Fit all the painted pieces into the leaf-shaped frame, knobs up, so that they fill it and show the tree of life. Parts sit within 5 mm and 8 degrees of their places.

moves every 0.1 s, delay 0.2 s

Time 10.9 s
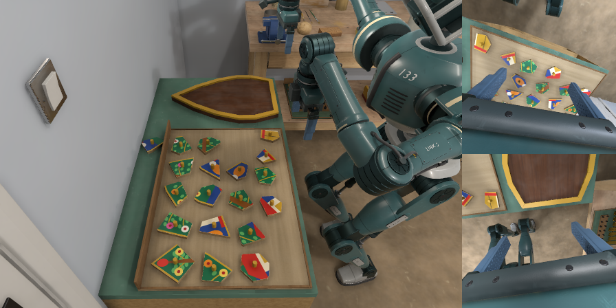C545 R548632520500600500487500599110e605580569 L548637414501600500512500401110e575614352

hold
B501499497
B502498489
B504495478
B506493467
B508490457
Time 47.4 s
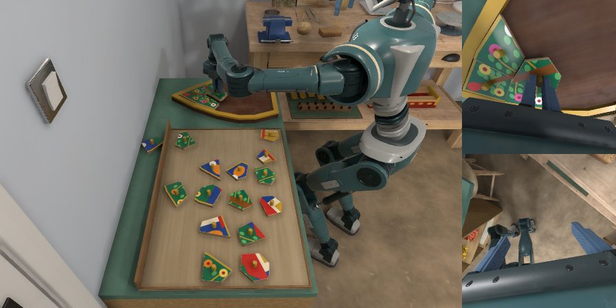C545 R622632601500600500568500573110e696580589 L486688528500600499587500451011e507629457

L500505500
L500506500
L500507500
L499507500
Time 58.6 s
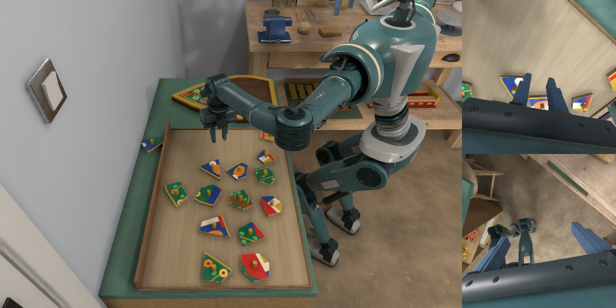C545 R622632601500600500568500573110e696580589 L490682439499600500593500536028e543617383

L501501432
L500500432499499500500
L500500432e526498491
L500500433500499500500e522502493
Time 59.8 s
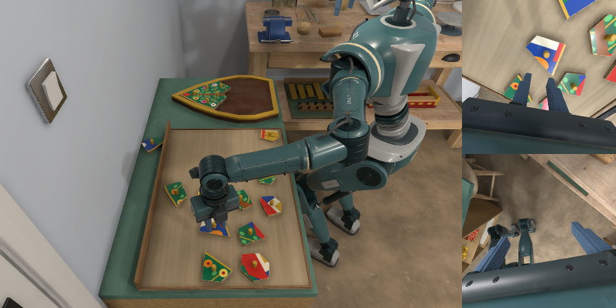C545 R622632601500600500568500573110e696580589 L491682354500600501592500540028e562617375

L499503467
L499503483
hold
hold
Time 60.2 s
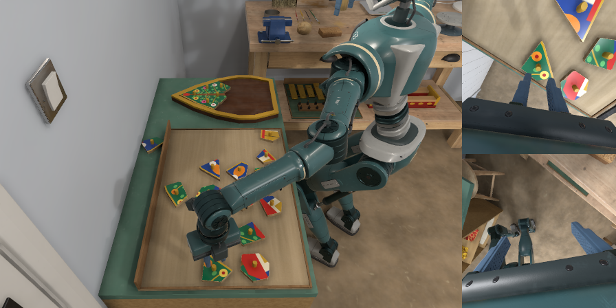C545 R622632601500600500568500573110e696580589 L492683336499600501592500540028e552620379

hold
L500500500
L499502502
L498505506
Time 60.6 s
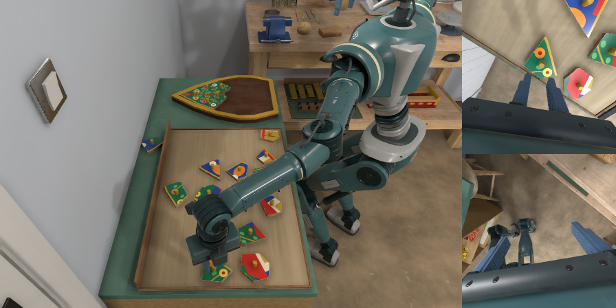C545 R622632601500600500568500573110e696580589 L491683335499600500592501540028e552620379

L497512508
L498523507
L498527505
L499524503
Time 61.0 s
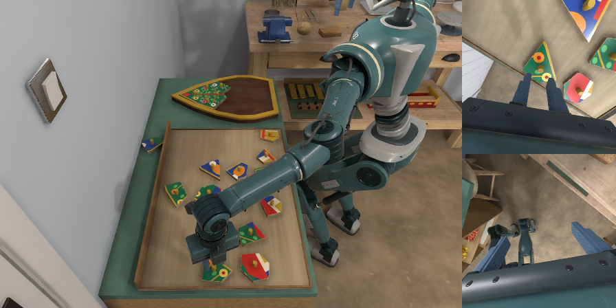C545 R622632602500600500568500573110e696580589 L491688338500600500592500540028e553621379

L500516501500500500472
L500507500
L499502500
hold
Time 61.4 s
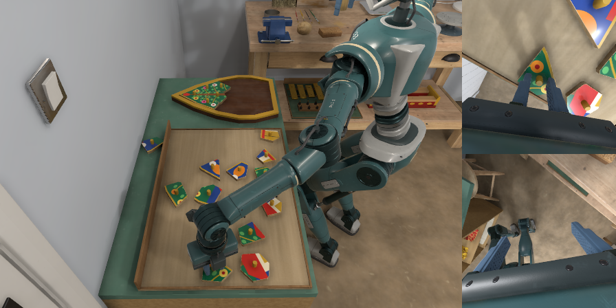C545 R622632601500600500568500573110e696580589 L490696338500600500592500540019e551624379

L500500500
hold
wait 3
L500492501
L501482504e510493496
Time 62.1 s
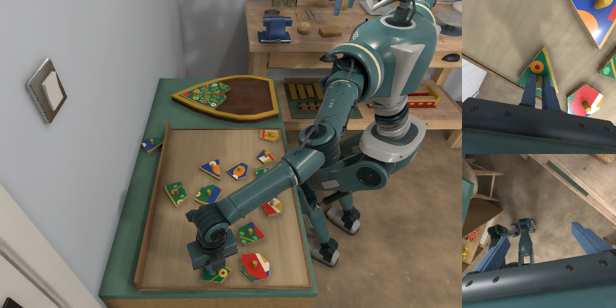C545 R622632601500600500568500573110e696580589 L490696338500600500592500540011e551624379

L501471516e519488491
L502464530500499500500
L502471547500498500500
L503485560501497500500
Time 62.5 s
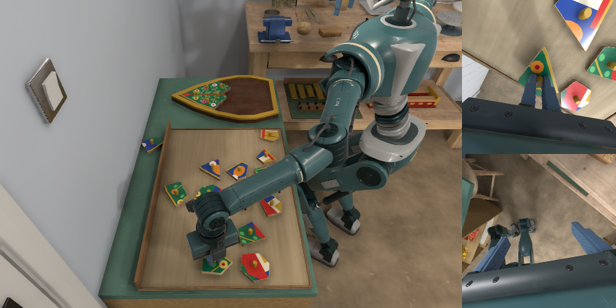C545 R622632601500600500568500573110e696579590 L491685345499600499591501540011e558619376

L502496568501495500500
L503499569501493500500e510495498
L503500570501491500500e502497500
L503501568502490499500e497499501
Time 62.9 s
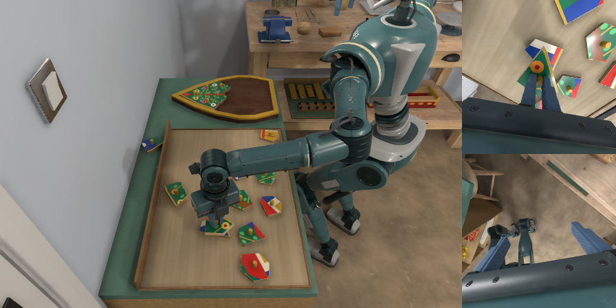C545 R622632601500600500568500573110e696580590 L491680371499600498589502546011e566614374

L503501570502490499500e491500502
L503501568501490500500e485501504
L503500569501490500500e480502506
L503500569501490500500e475503508
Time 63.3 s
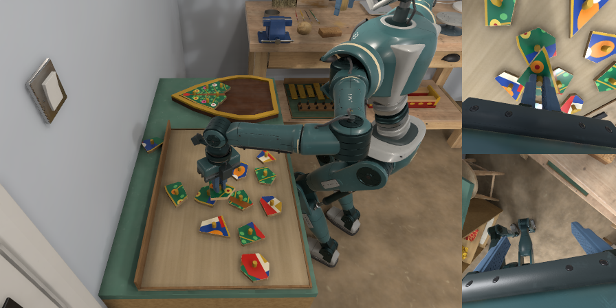C545 R622632601500600500568500573110e696580589 L493681399499600499581501559011e563614375

L503500569501490499500e469505511
L503500568501489499500e463507516
L503500568501489500500
L503500567500490500500
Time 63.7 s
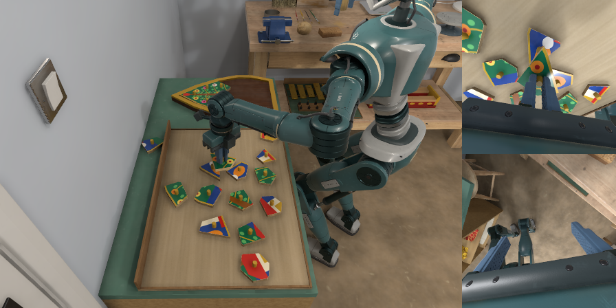C545 R622632601500600500568500573110e696580589 L494681428500600499571500570011e550616380

L503500568500490500500
L503500568500490500500
L503500568501490500500
L503500567501489500500
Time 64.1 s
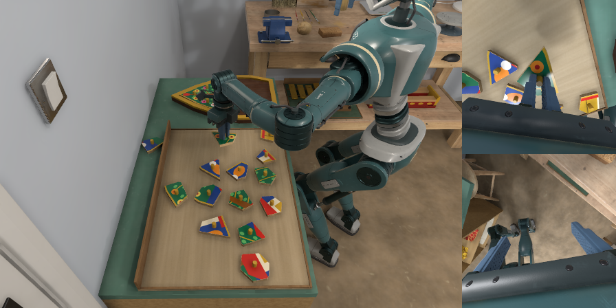C545 R622632601500600500568500573110e696580589 L495681456500600499561501580011e532620392

L503499566500489500500
L503499567500490500500e466510554
L503500568501490500500e471507557
L503500568501490500500
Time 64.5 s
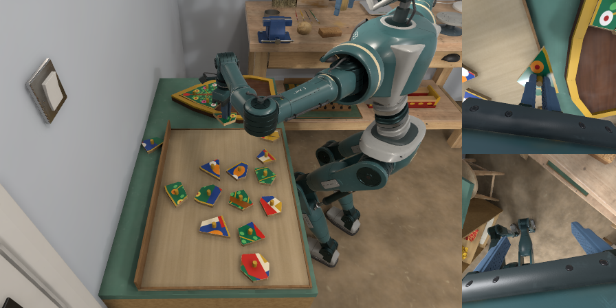C545 R622632601500600500568500573110e696580589 L496681485500600499548501588011e516625413

L503500567500490500500
L503499568500490501500
L502499567501490501500
L503499568501491501500
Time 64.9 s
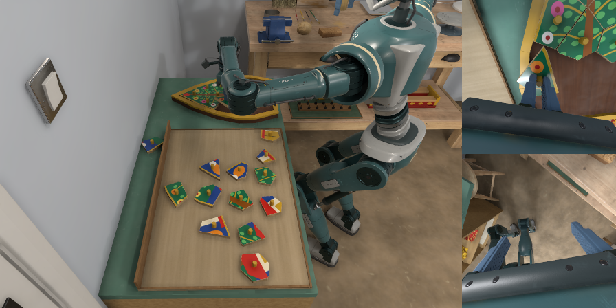C545 R622632601500600500568500573110e696580589 L497681513500600499534501594011e507628439

L502500568501492500500
L502501567501494501500
L502506562
L502512552500499501500
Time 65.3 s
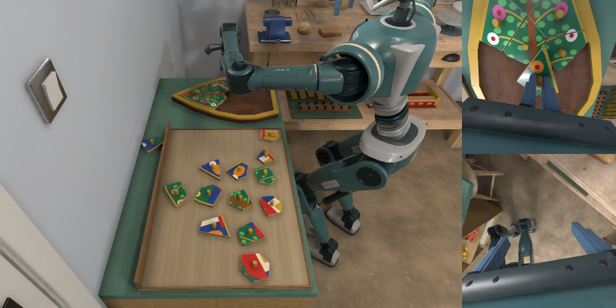C545 R622632602500600500568500573110e696580589 L498681542501600499523501597011e509629468

L501518534
L499518515
L498512502
L499505500501500500500
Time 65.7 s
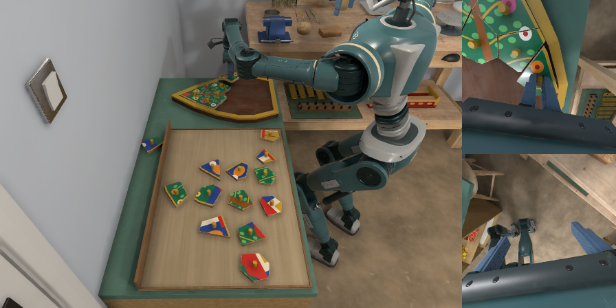C545 R622632602500600500568500573110e696580589 L499688557500600499522501598011e515631484

hold
hold
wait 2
L499500499
hold
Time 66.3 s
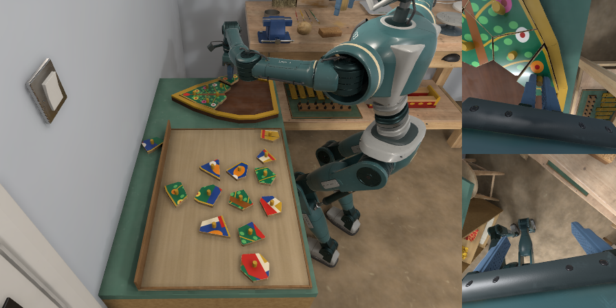C545 R622632601500600500568500573110e696580589 L499688557500600499522501598011e515632484

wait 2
L501501500
L501503501
L501504501
L500505501
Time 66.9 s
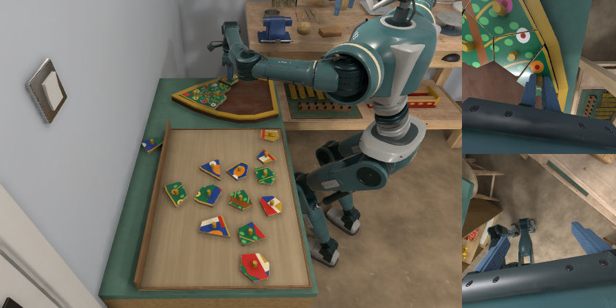C545 R622632601500600500568500573110e696580589 L499689557500600499522501598011e515632484

L500506500
L500507500
L499506500
L498504500
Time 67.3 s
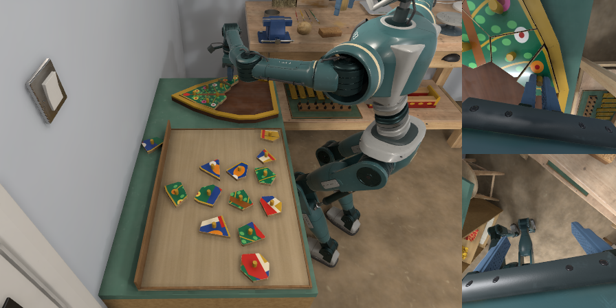C545 R622632601500600500568500573110e696580589 L499691557500600499522501598011e515633484

L498503500
L498502501
hold
hold
